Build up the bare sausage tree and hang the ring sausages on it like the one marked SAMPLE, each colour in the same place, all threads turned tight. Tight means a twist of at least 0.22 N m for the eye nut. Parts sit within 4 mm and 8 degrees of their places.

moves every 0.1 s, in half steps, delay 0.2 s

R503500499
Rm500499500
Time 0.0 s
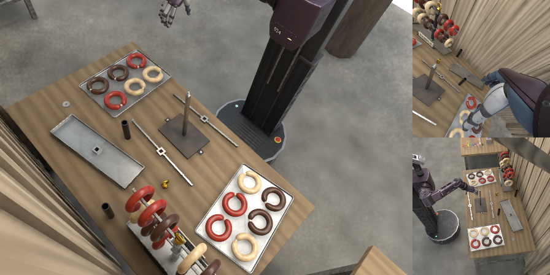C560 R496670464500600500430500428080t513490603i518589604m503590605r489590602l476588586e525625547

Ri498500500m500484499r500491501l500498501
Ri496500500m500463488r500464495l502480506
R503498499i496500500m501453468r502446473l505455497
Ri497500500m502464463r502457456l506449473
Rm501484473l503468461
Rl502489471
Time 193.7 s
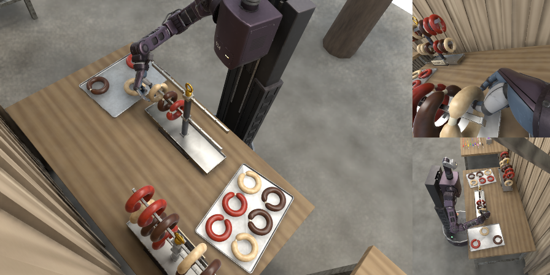C560 R471756442566559453433518428010t514523604i514555605m506537553r491536547l482535542e495732535

Rt501496500i500505500
Rt501494500i500507500m500499504r500498502l500499503
Rt499495500i499505500m500500505r500499503l500499502
Rm500500505r500498506l501498505
Rm499500505l500499502
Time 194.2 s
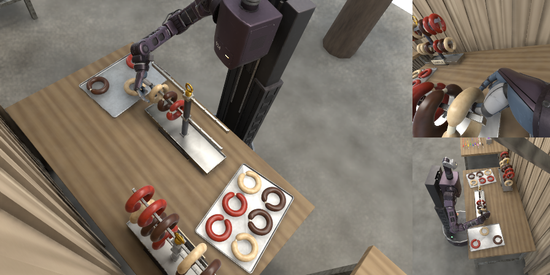C560 R471756442566559453433518428018t514518604i514561605m506537554r491536548l482535543e496732535

Rm499500504r500500503l501498503
Rt499499501m500500503r500500502l501499502
Rm500500502r500500502l501500503
Rl500500501
Rl500500501
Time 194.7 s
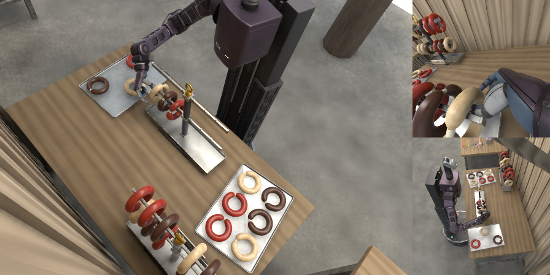C560 R471756442566559453433518428022t513515604i513563605m505537561r491534554l482532548e496732535

R500500500t499500500
R499500502
R492500507
R483500516
R468498519
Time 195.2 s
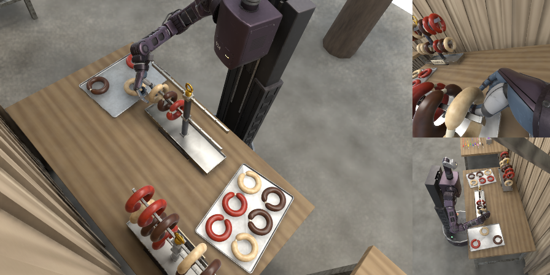C560 R471756443566559453433518428022t512515605i513563605m505537562r491534555l482532550e495732535

R452498516t501500500
R435498505501500503500
R420498493500502504500
R415496486505502512500t500499500i500501501
R419492483510502525500
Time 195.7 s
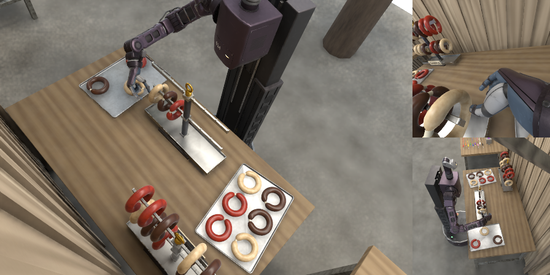C560 R462756446565559453433518428022t513515605i513563605m505537562r491534555l482532550e492730534

R428486483516498540500i500501500
R443484484522492549500
R453484487526486554500
R458484490528482555500
R460486495528480555500
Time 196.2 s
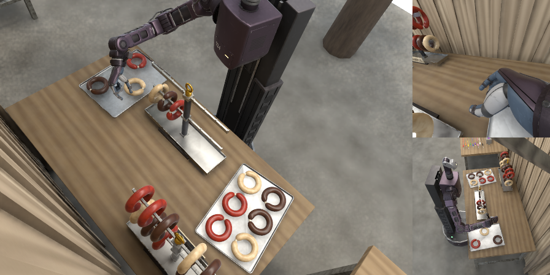C560 R443755443551576460431509429023t513514605i513564605m505537562r491534555l482532550e481727527

R460488500529480553500
R459492506530476551500
R457498514531474550500
R454506524530472547500
R454512533530470547500
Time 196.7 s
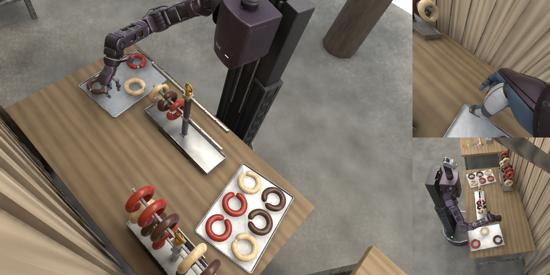C560 R432753443516598487442499419023t513514605i513565605m505537562r491534555l482532550e474721523

R453520543531466545500
R454528550530464542500
R455534558528462541500
R460540560526458541500
R465546559525456540500
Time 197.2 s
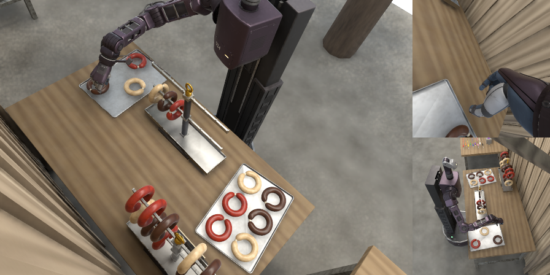C560 R419756452479597511465503406023t513514605i513565605m505537562r491534555l482532550e471717525

R470548554523454539500
R480548544519456537500
R485546533517456533500
R493536521513466527500
R497522510507478517500
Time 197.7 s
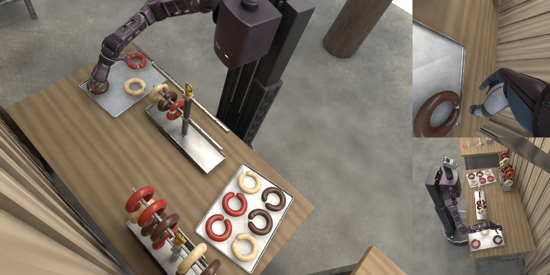C560 R409767466444582514497516401023t513514605i513565605m505537562r491534555l482532550e473714533

R501508503504490509500
hold
R503500499
hold
hold
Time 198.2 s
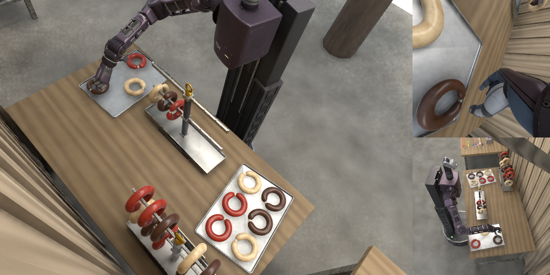C560 R408771469432573509512523403023t513514605i513565605m505537562r491534555l482532550e474714535

R504508497
R504520497498498499500
R504540497
R501552498
R504558497
R503554499
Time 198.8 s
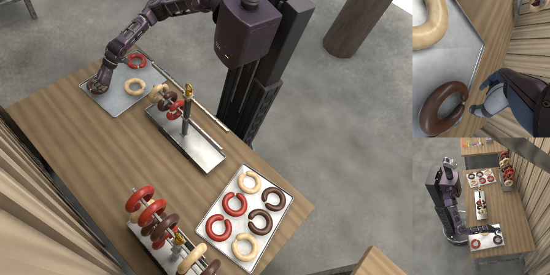C560 R408775468432573508513522403023t513514605i513565605m505537562r491534555l482532550e474715534

R503538499
R503522499
R501510498
R503504499
hold
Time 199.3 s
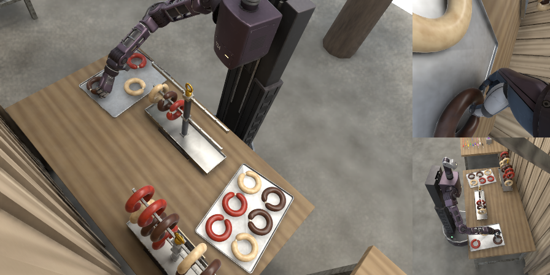C560 R408786468432573508513522403023t513514605i513564605m505537562r491534555l482532550e475719529

Rt500506500i500496501
hold
Rt500506499i500495500
Rt500500499i501493500
Rt500498500i501492500
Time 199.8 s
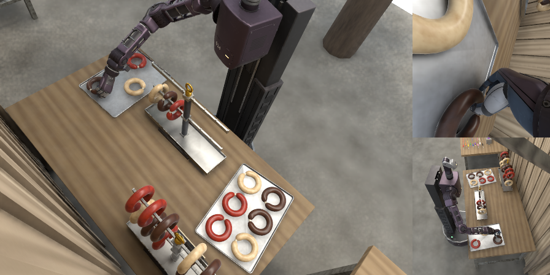C560 R408786468432573507513521403018t513519605i512562606m505537562r491534555l482532550e475720529

hold
Ri501494499
Rt501507499i502492498m500500499
Rt501515497i502486495m500500497r500500498l500501498
Rt501518495i502484494l501500498
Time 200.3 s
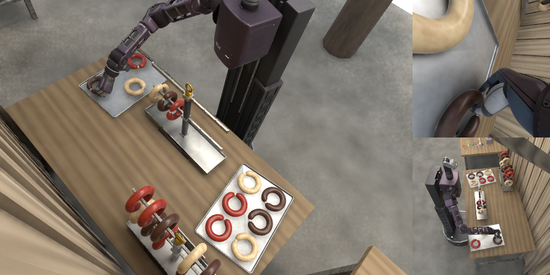C560 R408787468432573507513522403015t512517605i513554606m505537562r491534555l482532550e475720529

Rt501514496i502487495m500500497r500500497l501500498
Rt500508499i501493498m500500497l501500498
Rt500507499r500500498
Ri501492498m500500497r500500498l500500498
Rr500500498l500500498
hold
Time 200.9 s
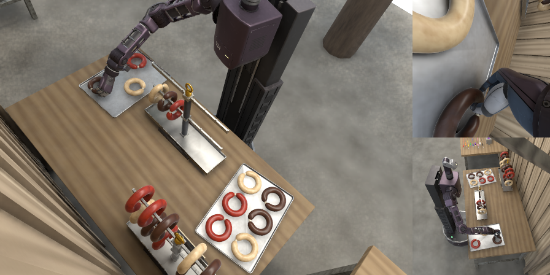C560 R408787468432573508513522403013t513519604i513553605m505537558r492534552l483533547e475720529

R501496498m500500498r500500498l500501498
R501492498
R501478498
R503456499501500498500m500501498r500501499l500501499
R504436500497504492500
R508426502489512481500t499509498i502491497r500501499
R516422504482520468500r500501499
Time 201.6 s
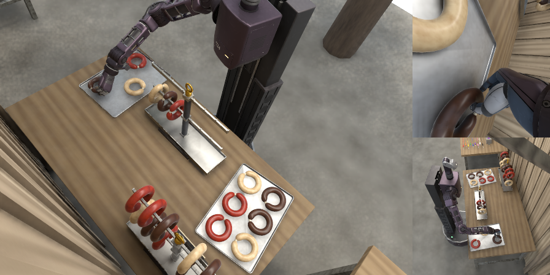C560 R408783468433574508513522403014t514519605i513553605m505537554r492534549l482534543e475718530

R530418507478524455500t499511498i502489497
R545414509475526449500t499513497i502488496r500501499
R559410512475526444500t499515496i502486495
R572408512476524442500t499516495i502484494
R578406511477522441500t499518495i502483494
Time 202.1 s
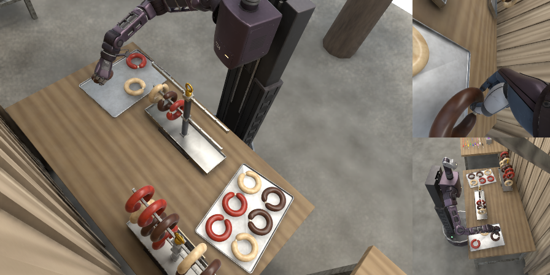C560 R414765469456590505501506400013t514520604i513553605m505538552r492535547l482535543e473709539

R582408506479522440500t500518495
R580410501482520439500
R578414493483518437500t501517495
R571418485486518436500
R561424477489518434500
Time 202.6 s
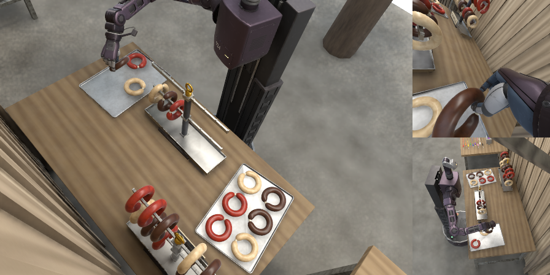C560 R433744471502600491481492402012t512521604i513553605m505538552r492536547l482535543e475697549

R551432470492516433500
R544440462494516434500
R537448458495516435500
R531456457500518435500
R526464459502518436500
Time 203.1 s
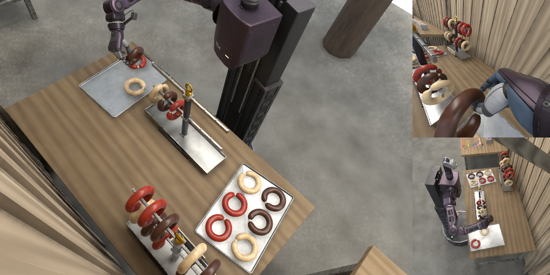C560 R448727466549584479464497407011t511521604i513553605m505538552r492536547l482535543e474695549

R522474462505518437500t504516495i503482493
R523482464507518443500
R522488471508514454500
R515492479506508471500
R510496489503504486500
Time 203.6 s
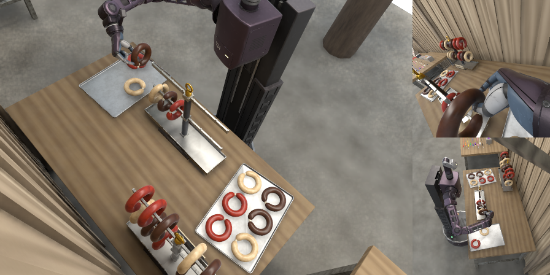C560 R455718456581550470455520413011t511521604i513553605m505538552r492536547l482535543e470699542

hold
hold
hold
R501500498501500507500t505516496
R502500496502502514500
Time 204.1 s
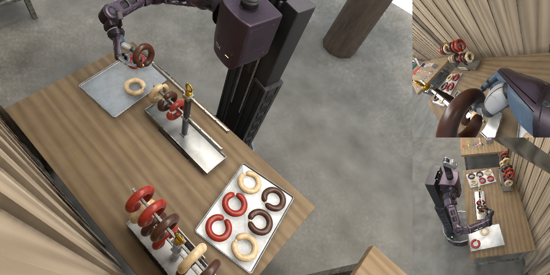C560 R457716454586540468455529415011t511521603i513553605m505538552r492536547l482535543e470700541

R507498495503502524500
R514498489503504529500
R527498473502504526500
R539500459502502517500
R552498448
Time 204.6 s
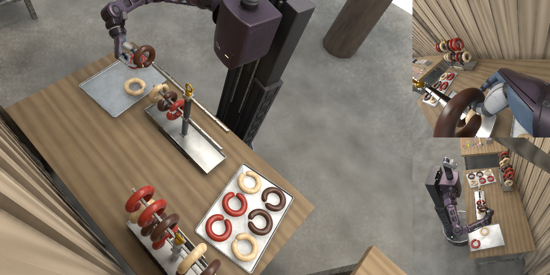C560 R458717453579551467450524416011t512521604i513552605m505538552r492536547l482535543e470698543

R559498443501500503500
R561498439
R561498439
R561498439
R563500438e484518453
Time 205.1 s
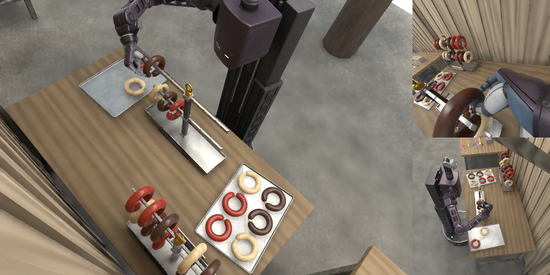C560 R469717441575558467448520417012t513521604i513552605m505538552r492536547l482535543e468701538

R561500439
R560500441
R558502444
R552506452
R536514469
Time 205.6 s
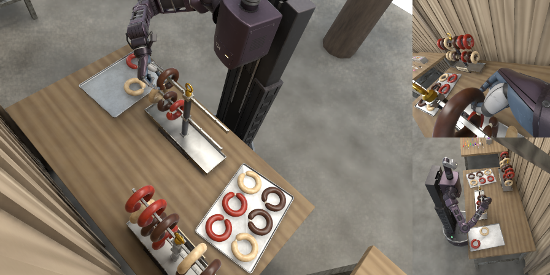C560 R483717427575557467448520417012t513521604i513552605m505538552r492536547l482535543e465706526

R523522485
R513522497
R508518502t502513497i502487496
R504510502t501504499i501496499
Rt500499500i500501500
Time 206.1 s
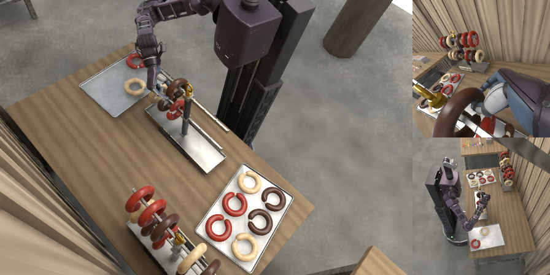C560 R491720420575557467448520417012t513521604i513552605m505538552r492536547l482535543e465711519

Rt501497500i500503500
Rt501495500i500504500
Rt501494500i500509500m500499504r500500503l500500502
Rt500497500m500498506r500499503l500499503
Rt500500501i500505500m500499507r500500504l500498505
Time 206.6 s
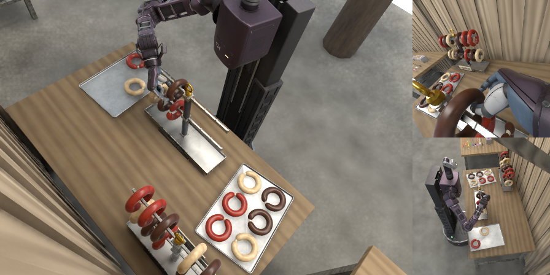C560 R491722420575557467448520417016t513518604i513555605m505538552r492536547l482535543e465711519

Rm500500505r500500503l500499503
Rm500500504r500500503l500500503
hold
Rm500500502r500500502
Rl500500501
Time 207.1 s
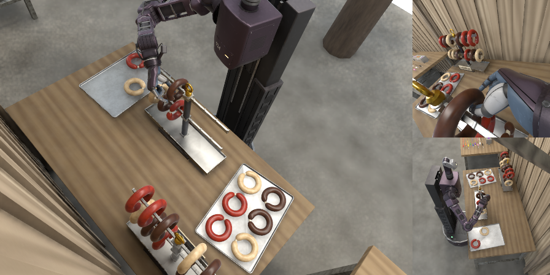C560 R491722420575557467448520417022t513515605i513563605m505536561r492535552l482533548e465711519

Rr500499502l501499501
hold
R500500500
R494500508
R483500516
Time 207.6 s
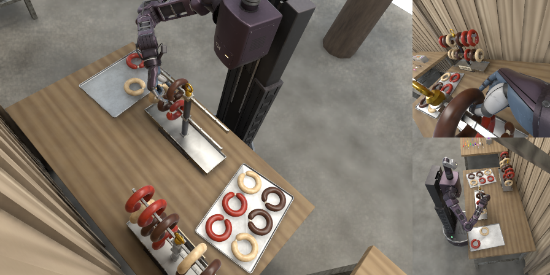C560 R491722420575557467448520417022t513515605i513563605m505536562r492534555l482533550e465711519

R469500520
R453500516
R438500506
R425498493501500503500
R419502492509500509500t500499499i500502500
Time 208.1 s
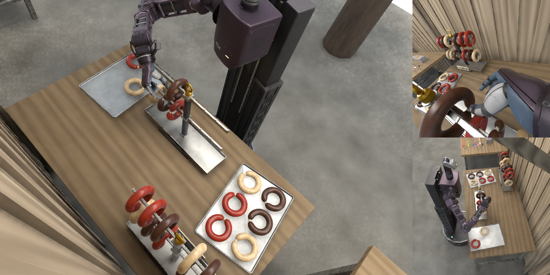C560 R484722424575557467448520417022t513515605i513563605m505536562r492534555l482533550e465709523

R419504501519500521500
R422512525529498531500i500501500
R426522552536498539500
R435534579539498542500
R443542597537498542500
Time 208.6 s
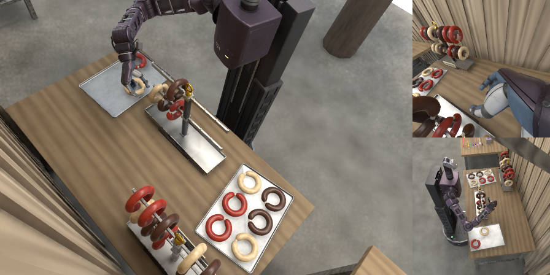C560 R464724426566571476446524419023t513514604i513565605m505536563r492534555l482533550e462704520

R453546609534498538500
R458550613534498535500
R467552613531498532500
R470554615529498531500
R472554616529498531500
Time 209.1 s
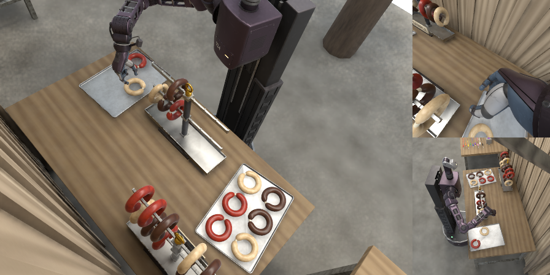C560 R451736451541591501438528426023t513514604i513565605m505536563r492534555l482533550e463696532

R475556618529498531500
R478558617529498531500
R481560616529498531500
R482562614531498532500
R482564614535498533500
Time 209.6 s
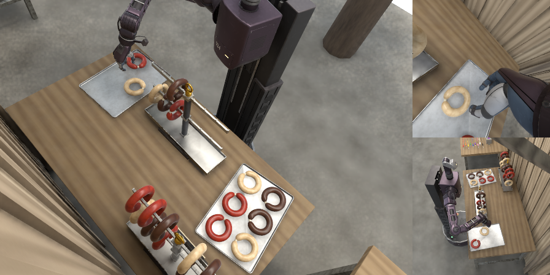C560 R443750480517596523432528432023t513514604i513565605m505536563r492534555l482533550e472691548

R485566607535498536500
R488566597536498539500
R494562578536498539500
R496556556534498538500e503534490
R499542533529498531500e498536486
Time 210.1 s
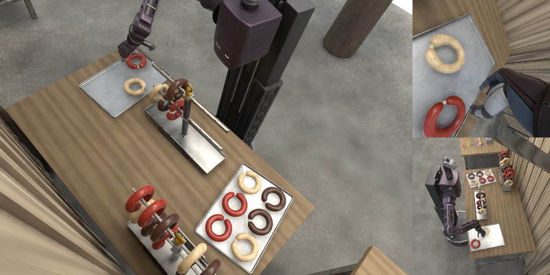C560 R439763505493588547426527438023t513514604i513565605m505536563r492534555l482533550e479688556

R499524515519498521500
R500510504
R501502498503500504500
R501500498
hold
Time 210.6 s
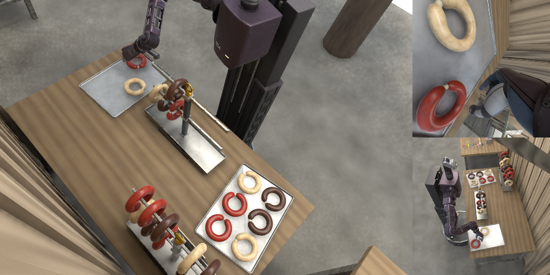C560 R438772514474574562422522442023t513514604i513565605m505536563r492534555l482533550e479695554

hold
R501508498
R501518498502502501500
R501538498
R501552498
R501558498
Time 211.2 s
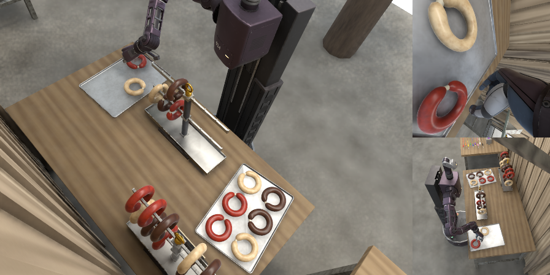C560 R438774514474573563422522442023t513514604i513565605m505536563r492534555l482533550e479696554

R501552498
R501538498
R501524498
hold
hold
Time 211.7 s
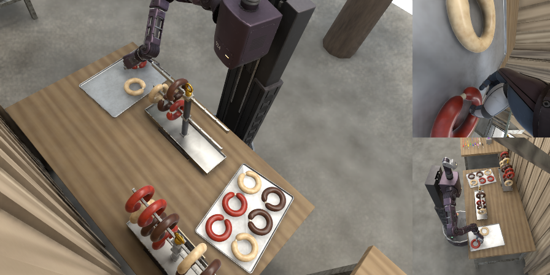C560 R438785514475573564421522443023t513514604i513565605m505536563r492534555l482533550e479704550

R502502501
Rt500504501i501496501
hold
Rt500505500i501495500
Rt500505500i501493500
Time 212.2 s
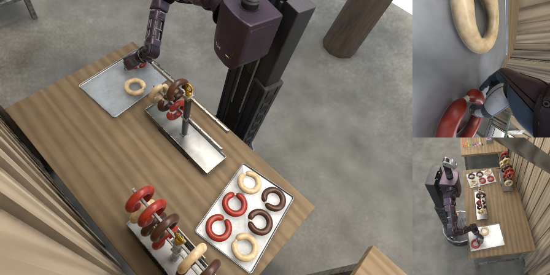C560 R438786514474573563421522442021t513516604i512563605m505536562r492534555l482533550e479704549

Rt500499500i501493500
Ri500494500
Ri501493500
R500500500501500498500t500506499i501494498
Rt501515497i502488496m500500498r500500498l500501499
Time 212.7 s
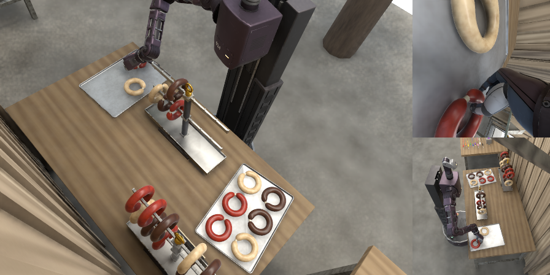C560 R438787514474573563421522443016t513517605i512556606m505536562r492534555l482533550e480704549

Rt501522494i503483493m500500497l500500498
R501500498t501515496i502488496r500500497
Rt500508498i501493498m500500497l501500498
Rm500500497r500500498l501500498
Rr500500498
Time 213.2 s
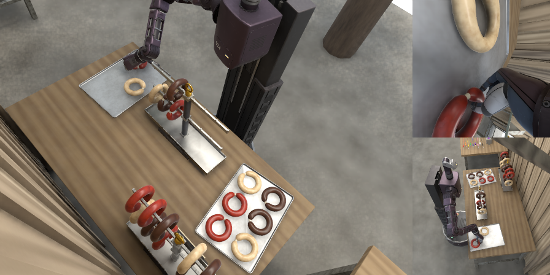C560 R438787514475573563421523443012t513521604i513554605m505536560r492534553l482533548e479704549

Rm500500497r500500498l500500498
hold
R501496498m500500497r499500498l500500498
R501494498
R500480500
R501460498m500501499r500501499l500501499
R502438496494502495500
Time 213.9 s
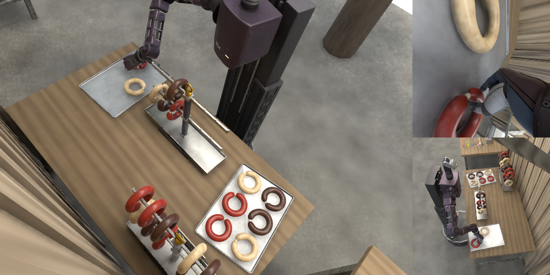C560 R438787514475573563421523443012t513520604i513554605m506537554r492534549l482533544e479704550

R505424489485502486500
R512416477474504476500t499509499i502491498r500501499l500501499
R520418456465504467500t499511498i502489497
R529426434458504458500t499513497i502487496r500501499
R538434414454504454500t499515496i502485495m500500499l500501500
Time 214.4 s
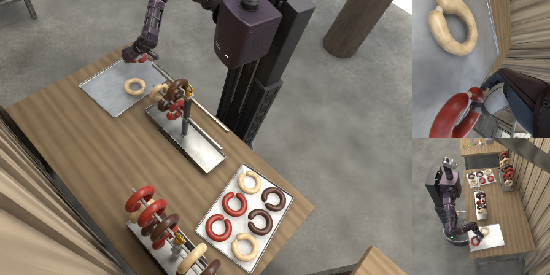C560 R439773512482580557422524442013t514520604i513554605m506537553r492535548l482534543e479694555

R543442399454502454500t499516495i502484494
R545442390457502453500t500518494i503482493
R542438387457502453500
R536428390458502451500t500517495e473502473
R526418397459502449500
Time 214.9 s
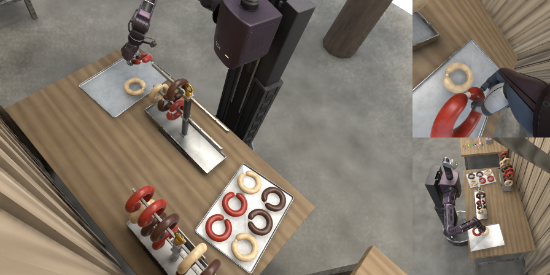C560 R448758492514596526430528434011t513522604i513554605m506537552r492536547l482535543e478687556

R517408405459502449500
R510402415461502449500
R504398428462502447500
R502404438462502447500
R501414449462502447500t504517495
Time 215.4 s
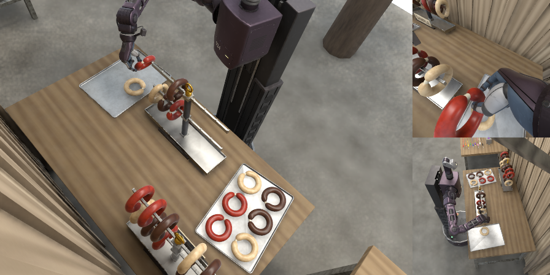C560 R455738468551586494440530426011t512522604i513553605m506537552r492536547l482535543e472688549

R504432457466502449500
R507452465469502450500
R509472473475502460500
R508488484484502474500
R506496492493502487500
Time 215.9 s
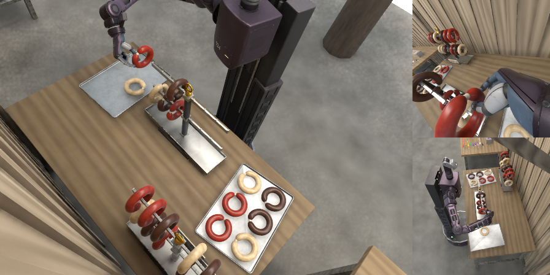C560 R456719455581552473452530417011t512522604i513553605m506537552r492536547l482535543e468692543

hold
R503498499
hold
hold
R503500499499500506500
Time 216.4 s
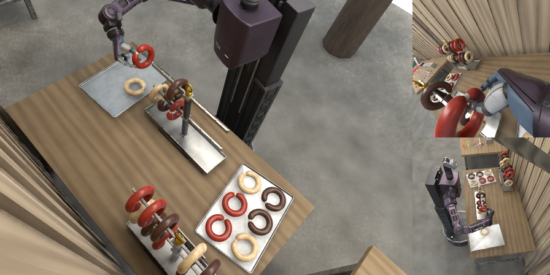C560 R457717453586540468455530416011t512522604i513553605m506537552r492536547l482535543e468694542

R504498500500500513500
R505498498500500522500
R509496496500500527500
R519498485500500527500
R532498474499498520500
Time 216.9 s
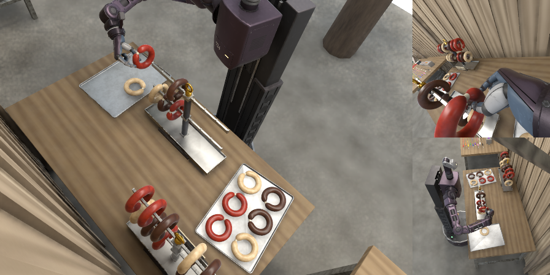C560 R457717453583546468453526416011t512522604i513553605m506537552r492536547l482535543e468693543

R543500459499498511500
R551500450500500504500t505517495i503483494
R556500443
R558498444
R558498444
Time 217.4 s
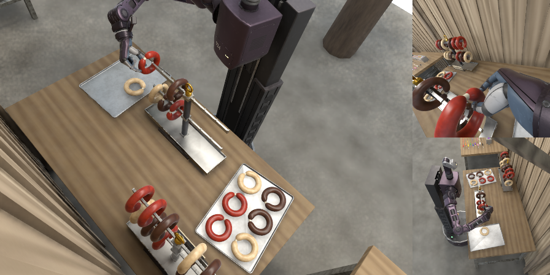C560 R464717446575558468450518415011t513522604i514553605m506537552r492536547l482535543e468693542

R555498445
R550504451
R542508461e489508474
R530516477
R518522491
